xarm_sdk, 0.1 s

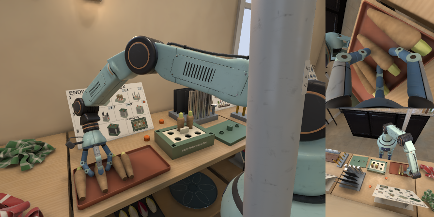R 392 347 30, -55 2 -84, 84 -4 -55, 48, tips 0 -32 147, 28 16 147, -27 16 147. Base. Camera -147 407 449, 80 -50 -34, -54 -84 0
arm.set_servo_cartesian([391.6, 346.8, 30.4, -146.9, 0.3, 87.6])
arm.set_gripper_position(290)
arm.move_thumb(0.0, -32.4, 146.6)
arm.move_index(28.3, 16.3, 147.1)
arm.move_middle(-27.2, 15.9, 146.9)
base.move(0.0, 0.0, 0.0)

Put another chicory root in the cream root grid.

arm.set_servo_cartesian([394.0, 346.5, 30.5, -146.4, 0.1, 87.6])
arm.set_gripper_position(295)
arm.move_thumb(0.0, -32.0, 146.1)
arm.move_index(27.5, 15.6, 146.4)
arm.move_middle(-28.3, 17.0, 147.2)
base.move(-0.1, 0.0, 0.0)
